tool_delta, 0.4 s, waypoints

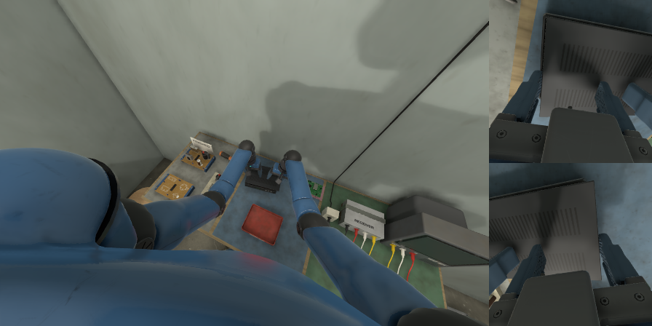R 177 819 450, -19 98 6, 94 20 -28, 73. L 53 820 486, 19 98 -5, 94 -20 -28, 73. Base. Camera 1700, 0 83 56, 100 0 0

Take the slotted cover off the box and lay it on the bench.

R460566486501501505499 L467571513499498506499 B500500500
